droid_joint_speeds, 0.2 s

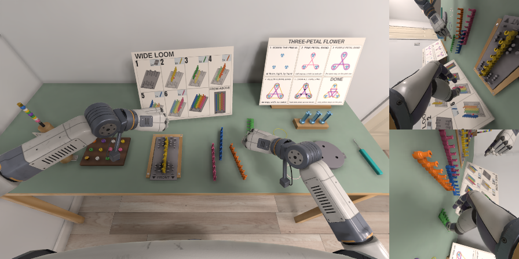R joints -4 33 -8 115 49 -48 -78, 514 -233 46, 69 -15 -71, 21 98 0, 25, tips 15 19 125, 15 75 126, 6 43 74, -10 40 66, -21 38 59. L joints 38 53 -54 118 56 -42 -54, 535 131 134, 70 -2 -72, 6 100 3, 6, tips 15 -32 124, 15 -62 126, 6 -44 74, -10 -40 66, -21 -40 59. Torso joints 710. Base. Head 0 53. Camera 124 0 633, 61 0 -80, 0 -100 0

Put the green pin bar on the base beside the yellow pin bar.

[-0.01, 0.00, -0.01, -0.03, 0.01, 0.03, -0.02, 0.74, 0.000, 0.000, 0.000, 0.000, 0.000, 0.000, 0.000, 0.000, 0.000, 0.000, 0.000, 0.000, 0.000, 0.000, 0.000, -0.16, 0.08, 0.03, -0.02, -0.16, 0.56, -0.27, 0.94, 0.000, 0.000, 0.000, 0.000, 0.000, 0.000, 0.000, 0.000, 0.000, 0.000, 0.000, 0.000, 0.000, 0.000, 0.000, 0.000, 0.000, 0.000, 0.00, 0.00, 0.00]
